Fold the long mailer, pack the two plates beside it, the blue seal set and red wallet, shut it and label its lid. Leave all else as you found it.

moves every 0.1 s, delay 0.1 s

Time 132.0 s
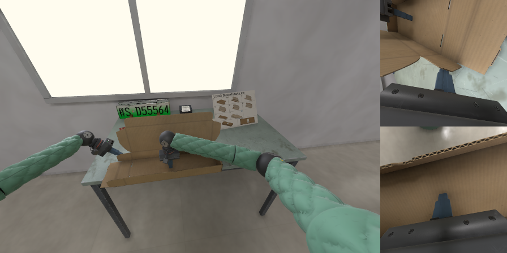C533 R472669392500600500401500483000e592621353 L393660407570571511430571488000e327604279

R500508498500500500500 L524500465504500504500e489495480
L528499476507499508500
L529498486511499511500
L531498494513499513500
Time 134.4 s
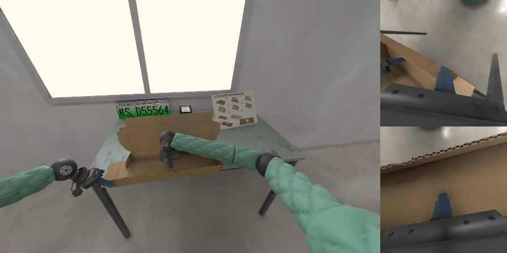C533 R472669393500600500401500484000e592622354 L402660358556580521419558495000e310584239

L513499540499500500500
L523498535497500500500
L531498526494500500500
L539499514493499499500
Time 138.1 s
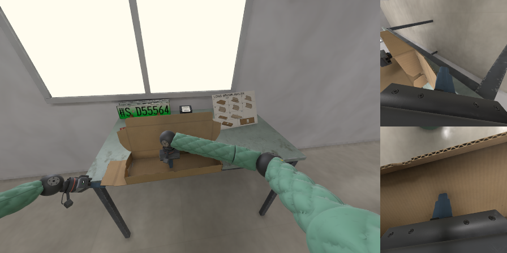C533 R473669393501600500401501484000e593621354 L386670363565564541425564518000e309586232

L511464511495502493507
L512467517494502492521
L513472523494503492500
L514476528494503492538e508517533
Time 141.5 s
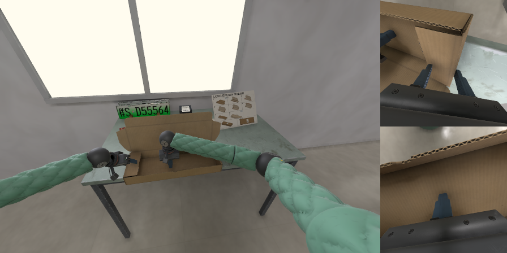C533 R472669393500600500401500484000e592622354 L417654387526579556404529503055e318594265

L497517505503489516500
L498520505502490515489
L496521503501490514500
L498523500499491511490e514516519
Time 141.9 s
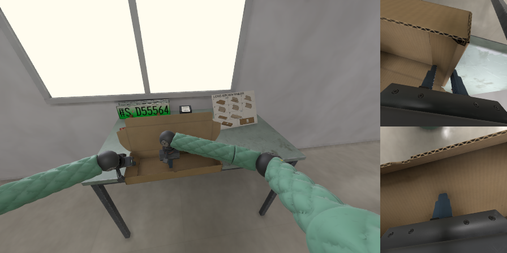C533 R472669393501600500401501484000e592622354 L415659389503579562401510491031e321600271

L497517499499495506490
L499513498498498502490
L498512498498500500490
L498512498498500500490
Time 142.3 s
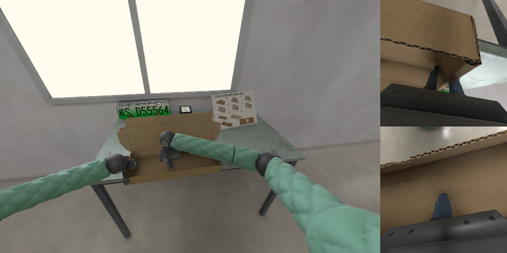C533 R472669393500600500401501484000e591622354 L413662390490578562401500483022e324603275

L497512498498500501490
L497512498498500502490
L496510498
L496508498
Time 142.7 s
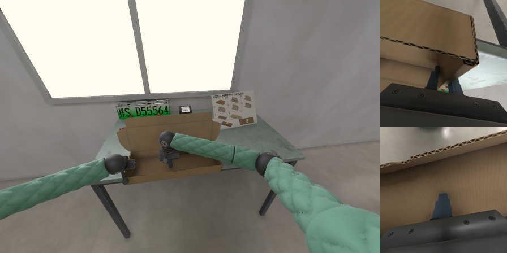C533 R471669393500600500401500484000e591622355 L413662390491577563401502484020e323603274

L495506498
L495504498
L495502498
L494500498
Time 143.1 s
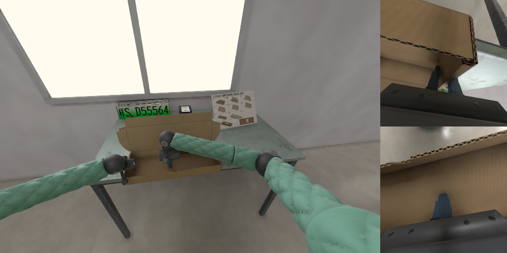C533 R471669393500600500401500484000e591622354 L412662389492577563401503484018e323602273

L494498498497499503490
L495497498
L497497498499500503492
L498497499500500503493
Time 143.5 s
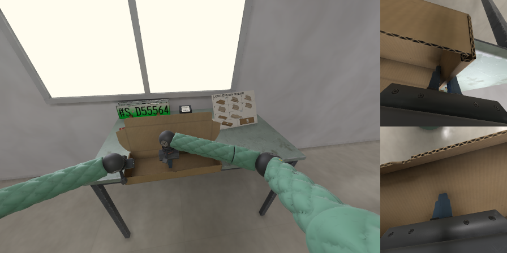C533 R471669392500600500401500484000e591622354 L412661389491579561401502483014e323601272

L499498499500500502494
L499498499500500502495
L500498499
hold
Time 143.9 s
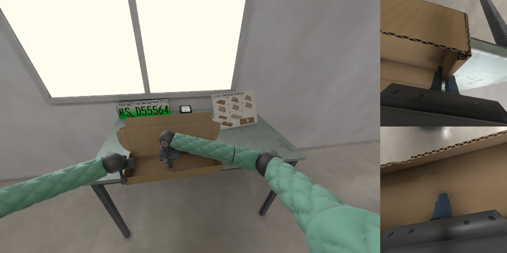C533 R472669392500600500401500484000e592622354 L411661389490579561401500484009e323601272

hold
L500503499
L501508499
L501512499
L501517499
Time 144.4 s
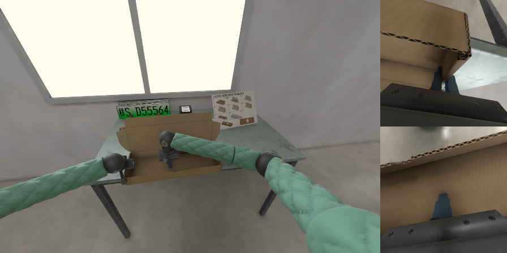C533 R471669393500600500401500484000e591622354 L411662389490579561401500484009e323602273

L502522499
L502526499
hold
L502524499
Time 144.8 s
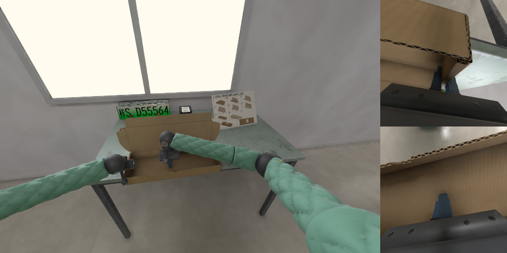C533 R471669394500600501401500484000e591622355 L411663390489578562401499484009e323603274

Le504506504
hold
hold
L502517499499500500510
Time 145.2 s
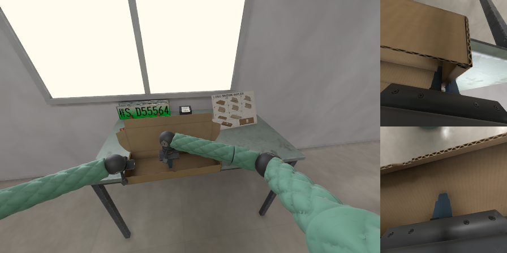C533 R471669394500600500401500484000e591622355 L411663390489578561401499483009e323602275

L502513499499500500521
L502509499
R502507500 L502493501500500499500
R501507508 L502473496497500499500
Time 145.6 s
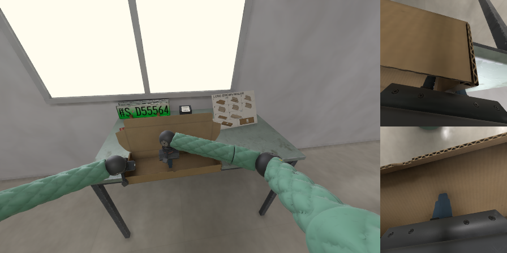C533 R471669393500600500401500484000e591622354 L411666389489579560401499483030e324603274

R499507517 L503456491493500499500
R498508522 L503448490491500499500e496476509
R498508523 L503452490491500499500e497477510
R498508524 L502468494494500499500
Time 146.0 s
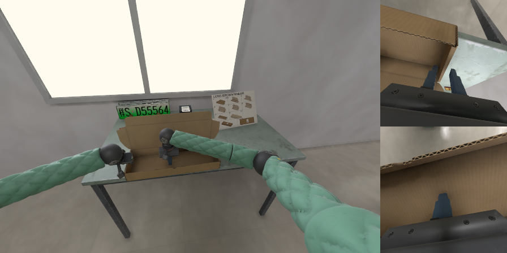C533 R470669400500600500401500483000e589621355 L412649386491584553401500484030e322597275

R498505522 L501488497
R499493513
R502478501e498489506
R503464493e502485507
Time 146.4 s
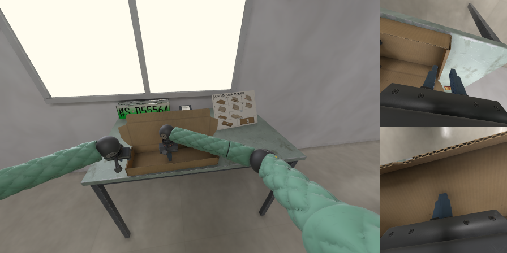C533 R469667406501600499401500483000e586619356 L412644385491587549401500483030e322592275

R503462490
R502476492
hold
hold
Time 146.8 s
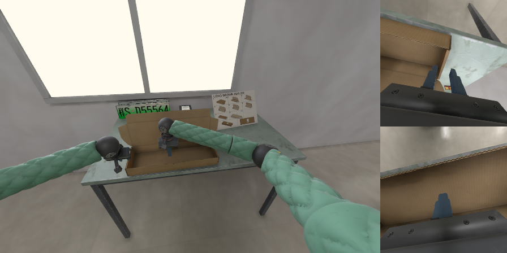C533 R470655403500600500401500483000e588613358 L412643384491586550401500484030e321592275

hold
hold
hold
R515482493502500501500 L482498496
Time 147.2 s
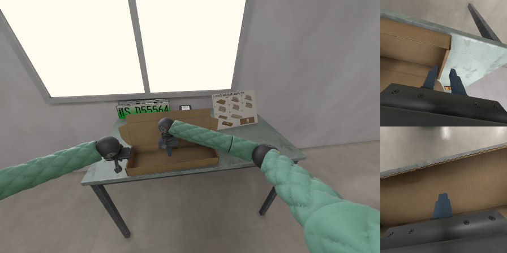C533 R470656403500600500401500484000e588613358 L412644384491587549401500483030e322592274

R529466489504500501500 L463498494
R538457487506500501500 L452498491
R537459486506500501500 L457498492
R538458487505500501500e534482496 L471499495
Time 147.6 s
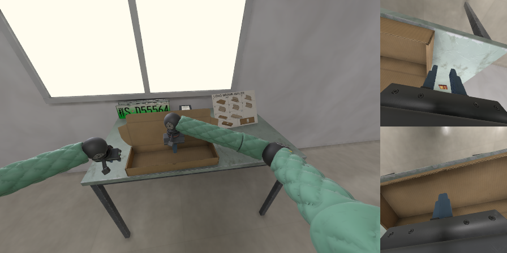C533 R481643399499600506401500483000e598610357 L397644382491586549401500484030e317588265

R536460488504500500500e531481496
R537459489505500500500e532482494
R537460488505500501500e534471495
R538457487505500501500e538461495
